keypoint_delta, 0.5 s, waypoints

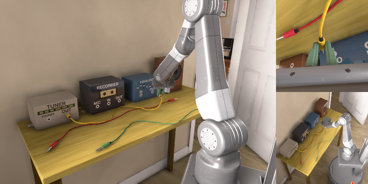R 130 394 1106, -9 83 55, -99 0 -16, 12. Camera 446, 0 33 94, 100 -1 0

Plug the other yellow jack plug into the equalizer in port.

R463500465422500479455500465
